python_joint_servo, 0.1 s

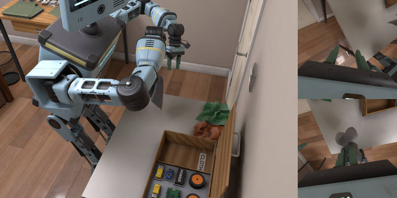R joints 124 10 -79 105 104 -99 97, 367 26 307, -1 0 -100, 1 -100 0, 12. L joints 102 81 -89 122 101 -64 -3, 399 310 149, 8 -42 -90, -64 -72 28, 51. Torso joints 438. Base. Camera 643 -932 1096, -22 69 -69, 96 29 -2
right.servo_j([2.159, 0.166, -1.382, 1.836, 1.813, -1.726, 1.696])
right.gripper.move(0.012)
left.servo_j([1.788, 1.414, -1.551, 2.125, 1.765, -1.109, -0.048])
left.gripper.move(0.051)
torso.move(0.438)
base.move(0.000, 0.000, 0.000)

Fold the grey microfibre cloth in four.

right.gripper.move(0.007)
left.servo_j([1.743, 1.421, -1.546, 2.096, 1.889, -1.033, -0.250])
